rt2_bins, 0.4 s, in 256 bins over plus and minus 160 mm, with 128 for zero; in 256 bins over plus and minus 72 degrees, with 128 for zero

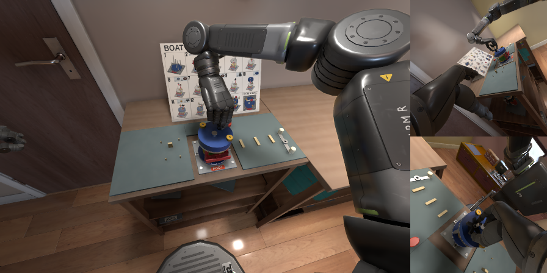R 474 -147 144, 0 0 -100, -97 -26 0, 15, tips 14 25 125, 15 67 126, 7 43 74, -10 40 66, -22 39 60. L 389 345 187, 21 -45 -87, -37 78 -50, 96, tips 15 12 123, 21 -106 124, 4 -106 125, -13 -107 122, -28 -104 102. Base. Head -13 40. Camera 157 -17 461, 63 -17 -76, -22 -97 4

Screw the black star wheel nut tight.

0 130 127 128 128 128 59 238 128 133 128 128 128 128 128 128 128 128 128 128 128 128 128 128 128 128 128 128 128 0 128 128 128 128 128 128 128 128 128 128 128 128 128 128 128 128 128 128 128 128
